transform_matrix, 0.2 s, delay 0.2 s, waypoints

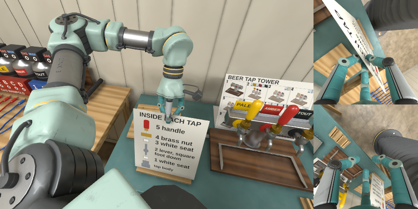R 396 -259 370, 0 0 -100, -79 62 0, 35, tips 0 -25 147, 22 13 147, -22 13 146. L 361 278 288, -22 -16 -96, -80 -53 27, 0, tips 0 8 146, 6 -5 144, -3 -5 145. Base. Head 45 42. Camera 85 60 670, 52 52 -67, 71 -71 0
right matrix: -0.615 -0.788 0.003 0.396 -0.788 0.615 0.001 -0.259 -0.003 -0.002 -1.000 0.370; gripper: 0.035; thumb: 0.000 -0.025 0.147; index: 0.022 0.013 0.147; middle: -0.022 0.013 0.146
left matrix: 0.554 -0.802 -0.220 0.361 -0.832 -0.532 -0.155 0.278 0.007 0.269 -0.963 0.288; gripper: 0.000; thumb: 0.000 0.008 0.146; index: 0.006 -0.005 0.144; middle: -0.003 -0.005 0.145
base: 0.000 0.000 0.000
head: 0.784 0.732

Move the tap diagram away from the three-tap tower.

right matrix: -0.615 -0.788 0.004 0.396 -0.788 0.615 0.001 -0.259 -0.003 -0.002 -1.000 0.370; thumb: 0.000 -0.026 0.147; middle: -0.023 0.013 0.147
left matrix: 0.555 -0.805 -0.211 0.362 -0.832 -0.533 -0.153 0.279 0.011 0.260 -0.965 0.288; thumb: 0.000 0.010 0.146; index: 0.006 -0.006 0.144; middle: -0.003 -0.006 0.145
